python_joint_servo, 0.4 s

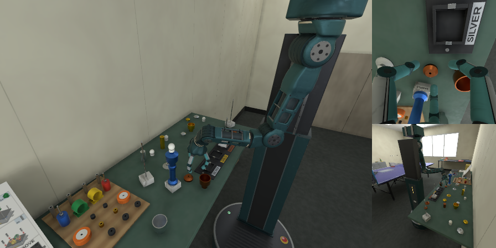R joints 61 4 93 -34 -74 -114, 216 -353 69, 6 -5 -100, 53 85 -1, 70, tips 0 -43 152, 37 22 153, -37 21 153. Torso joints 805. Base. Camera 853 -27 697, -76 -45 -47, -52 86 1
arm.servo_j([1.056, 0.070, 1.623, -0.601, -1.297, -1.987])
arm.gripper.move(0.070)
arm.move_thumb(0.000, -0.043, 0.152)
arm.move_index(0.037, 0.022, 0.153)
arm.move_middle(-0.037, 0.021, 0.153)
torso.move(0.805)
base.move(0.000, 0.000, 0.000)

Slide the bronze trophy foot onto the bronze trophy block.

arm.servo_j([1.005, 0.121, 1.551, -0.593, -1.279, -2.092])
arm.move_index(0.038, 0.022, 0.153)
arm.move_middle(-0.037, 0.022, 0.153)
